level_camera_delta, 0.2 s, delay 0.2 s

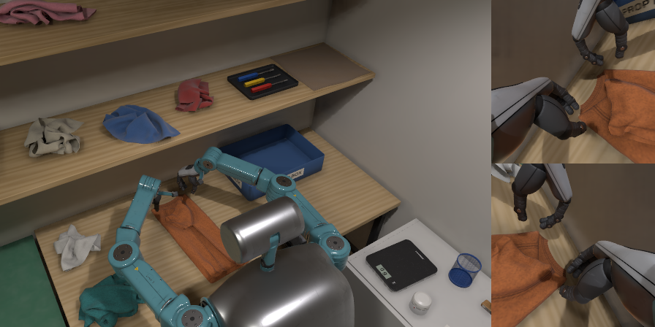R -181 1241 1283, 0 100 0, -87 0 48, 27, tips 15 26 124, 21 67 126, 4 68 125. L -294 1241 1193, 0 100 0, 22 0 -97, 27, tips 15 -26 124, 21 -68 125, 4 -68 125. Base. Camera 1311, 3 65 76, 100 -4 0

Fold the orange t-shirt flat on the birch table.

R481530514501500500501t500500500i500500500m499501500 L494531529501496501499t500500500i500499500m500500500 B500500500
